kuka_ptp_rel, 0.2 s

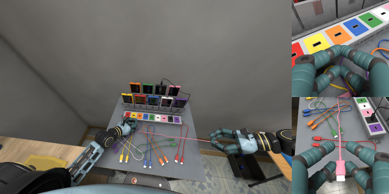R joints 26 108 -63 120 158 -48 -21, 320 -288 146, 13 78 -61, 99 -17 0, 15, tips 19 -15 131, 19 16 131, -19 14 133, -19 -14 133. L joints -27 23 -14 122 29 -32 72, 423 121 30, 72 -46 -51, -54 -84 0, 0, tips 19 5 128, 19 -4 130, -19 -5 130, -19 4 130. Torso joints 742. Base. Camera 129 9 620, 66 8 -74, 13 -99 0

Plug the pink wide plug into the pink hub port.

R: PTP_REL {A1 5.06, A2 2.27, A3 -3.58, A4 -0.90, A5 -0.53, A6 -3.12, A7 0.11}
L: PTP_REL {A1 0.01, A2 0.01, A3 -0.01, A4 -0.06, A5 0.02, A6 0.05, A7 -0.02}
